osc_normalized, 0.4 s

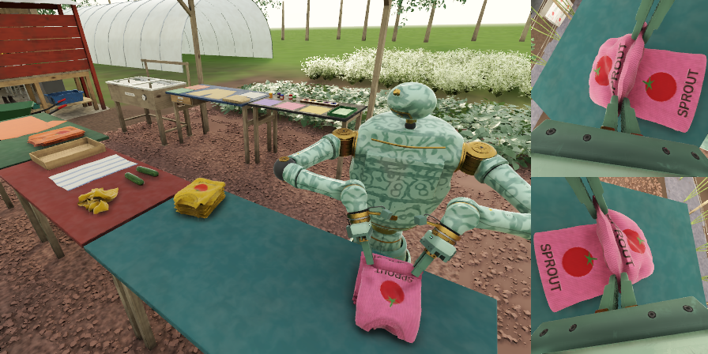R 544 -65 143, 40 39 -83, 91 -8 40, 7. L 543 63 145, 41 -40 -82, -91 -10 -41, 7. Base. Camera 1249 -107 786, -81 -35 -48, -39 92 -2

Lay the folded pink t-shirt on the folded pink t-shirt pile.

[-0.127, -0.002, -0.093, 0.000, -0.074, -0.013, 0.90, -0.128, 0.001, -0.091, -0.003, -0.073, 0.015, 0.89, 0.000, 0.000, 0.000]
